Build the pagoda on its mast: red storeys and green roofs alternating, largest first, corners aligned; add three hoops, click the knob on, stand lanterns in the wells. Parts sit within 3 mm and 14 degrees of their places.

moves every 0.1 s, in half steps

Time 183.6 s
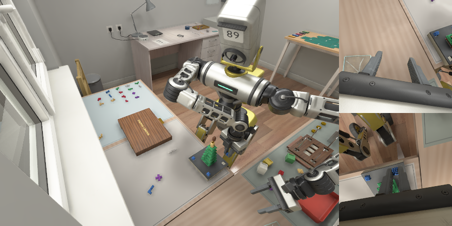C542 R570677371500600500553500416014e506600397 L582673317429571498498500600060e676597347

R477538476500490500500
R487516487498494501500
R495506497
hold
hold
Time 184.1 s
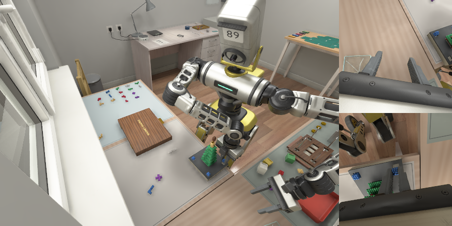C542 R567683368500600500558500419014e505603398 L582673317429571498498500600060e676597347

R501500497500502500500
R503504497
R502512499
R500518500
R500516500
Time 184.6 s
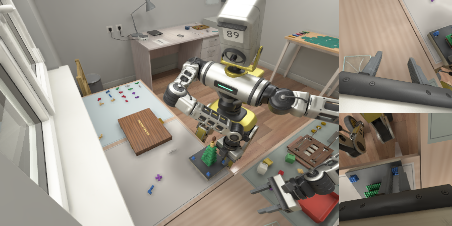C542 R567685368500600500557500418014e506605397 L582673317429571498498500600060e676597347

R500510500
hold
R500502500
hold
hold
R500500500500502500512
